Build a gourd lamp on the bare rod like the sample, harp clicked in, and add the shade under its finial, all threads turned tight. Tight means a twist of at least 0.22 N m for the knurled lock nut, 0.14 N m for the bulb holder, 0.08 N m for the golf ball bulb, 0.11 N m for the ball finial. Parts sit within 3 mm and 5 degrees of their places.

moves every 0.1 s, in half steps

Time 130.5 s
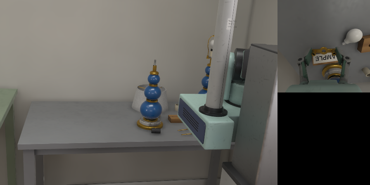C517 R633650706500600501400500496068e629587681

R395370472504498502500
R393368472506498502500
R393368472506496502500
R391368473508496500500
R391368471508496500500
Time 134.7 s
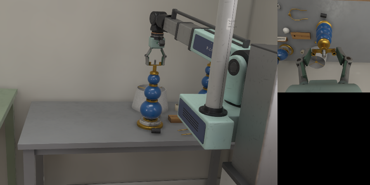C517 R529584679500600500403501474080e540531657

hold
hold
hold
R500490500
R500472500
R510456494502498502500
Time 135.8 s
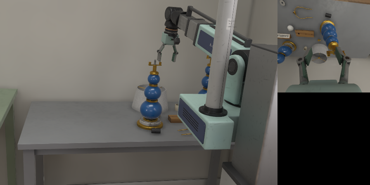C517 R546578673493599511405497468068e556525646

R641568461512496504491
R635586467508498500500
R629600471502500496494
R623608475
R617614479496502494497
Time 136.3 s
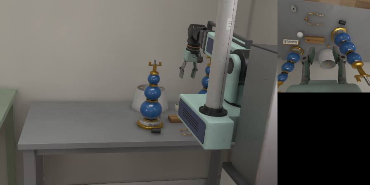C517 R573596667492599514406497467051e581540635

R612620483494502494500
R608624483492502494500
R604628482490502496500
R602630482488500496500
R600630482488500496500
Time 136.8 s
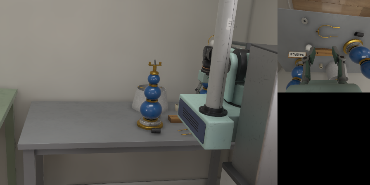C517 R595622664495600508405498468050e597561634

R600632480488500496500
R599632478488500496500
R595630476490498496500
R589624476492498496500
R577606476494494496500
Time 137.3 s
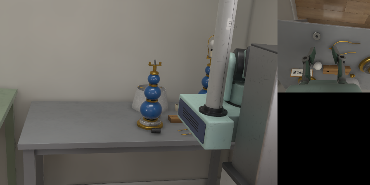C517 R614649659498600501405498468050e612582635

R558584479496492494500
R538556485498492496500
R520532492
R508512496500498498500
hold
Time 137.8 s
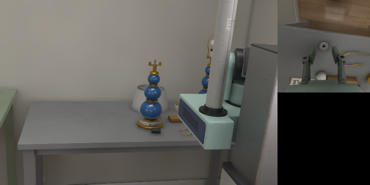C517 R621658657500600500407500464050e618592634

R500500500
hold
R500504502
R498518502
R496534504
R496542504
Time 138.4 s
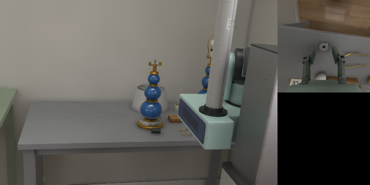C517 R620661657500600500407500464050e618594635

R498538504
R500526502
hold
hold
hold
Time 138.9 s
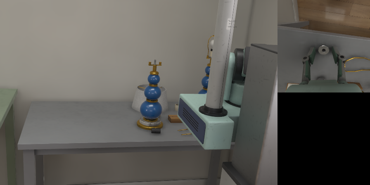C517 R620666658500600500407500464050e617598635

R500500500500500500460
R500500500500500500460
R500500500500500500460
R500500500500500500465
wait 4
R500484500
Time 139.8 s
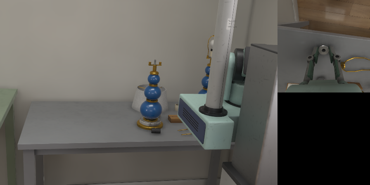C517 R620666658500600500407500464031e617598635

R498464500
R496438502502496500500
R488416504504490500500
R470392509506480500500
R450372517508468498500
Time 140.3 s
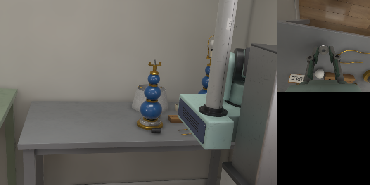C517 R618653659500600501409500460031e616588634

R429360524508460498500
R417356528510456498500
R411358532510454498500
R407358532510454500500
R403360534510454500500
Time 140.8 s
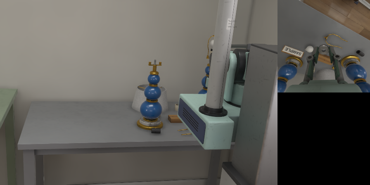C517 R603624664500600508424505435031e603564635

R401360534510454500500
R395364534510454498500
R391368533508452498500
R383374533506452498500
R379380531504452498500
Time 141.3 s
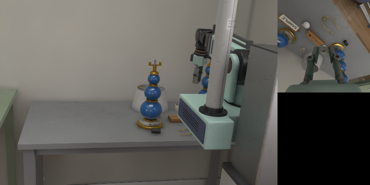C517 R581597670498599514449511414031e587542638

R371388531502450498500
R363396531500450498500
R353408531496448496500
R347422528492450496500
R345442524488450494500
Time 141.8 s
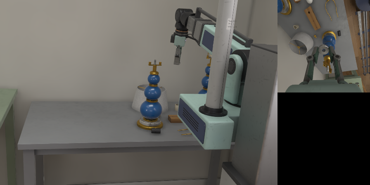C517 R554576676496599512482511402031e564525646

R353460521486452492500
R378482515484458492500
R410496510484468494500
R448502505488480496500
R476504503
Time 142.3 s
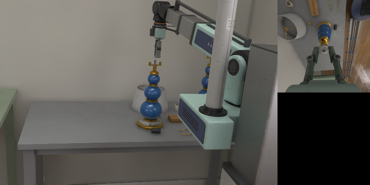C517 R530572679500600501509501400031e542520657

hold
R498500500
hold
hold
R500508500
R498516500
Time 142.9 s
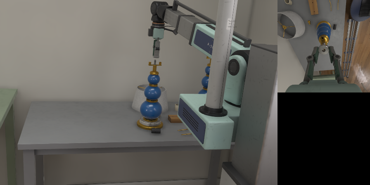C517 R529572679500600500511500401031e541520657

R498522500
R498524500
R500524500
R500526500
R502528502
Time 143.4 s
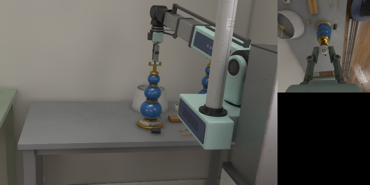C517 R529577679500600500511500401031e540525657

R502524502
R502516500
hold
hold
hold
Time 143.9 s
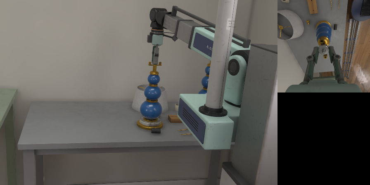C517 R529580679500600500511500401031e540527657

R502502502500546500500
R504502502500592500500
R504502502500628498500
R504502502500642498500
R502502500500648498500
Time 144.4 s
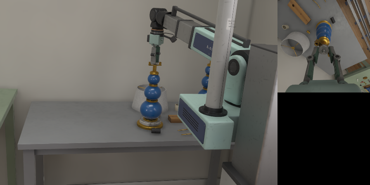C517 R529580679500600500446500416031e540527657

R502502500500648500500
R502502500500650500500
R502502500500650500500
R502502500500650500500
R502502500500648500500
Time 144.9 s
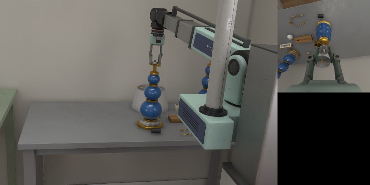C517 R529580679500600500400500503031e541527657

R502502500500648500500
R500502500500648500500
R500502500500650500500
R500502500500650500500
R498502500500650500500
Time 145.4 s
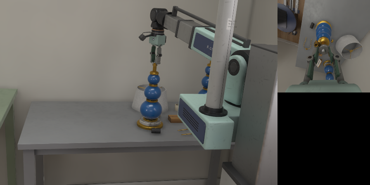C517 R529580679500600500452500588031e541527657

R498502500500648500500
R498502500500648500500
R498502502500648500500
R498502502500650500500
R498502502500642500500
